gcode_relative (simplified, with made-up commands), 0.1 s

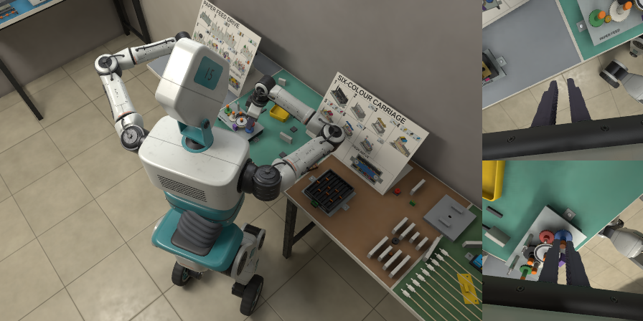R 410 -24 889, -1 28 -96, -100 -6 0, 11. L 470 260 937, 0 0 -100, -69 -72 0, 19. Base. Camera -543 -473 2150, 50 27 -82, 40 -92 -6

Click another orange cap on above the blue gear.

T1 G91 G1 X-0.1 Y0.3 Z-2.2 A0.0 B0.0 C0.0 S0.3
